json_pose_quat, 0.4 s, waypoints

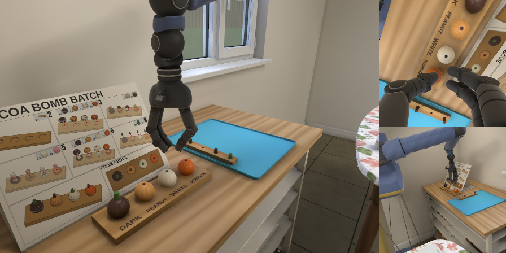R 682 147 128, 1 0 -100, 80 60 0, 15, tips 0 -19 176, 15 18 178, -15 18 178. Base. Camera 173 449 415, 76 -54 -37, -58 -81 -1
{"arm": {"position": [0.682, 0.147, 0.128], "rotation": [0.003, 0.446, 0.895, 0.000], "gripper": 0.015, "thumb": [0.000, -0.019, 0.176], "index": [0.015, 0.018, 0.178], "middle": [-0.015, 0.018, 0.178]}, "base": [0.000, 0.000, 0.000]}

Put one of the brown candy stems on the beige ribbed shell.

{"arm": {"position": [0.715, 0.002, 0.119], "rotation": [0.005, 0.430, 0.903, -0.002], "middle": [-0.015, 0.017, 0.178]}}
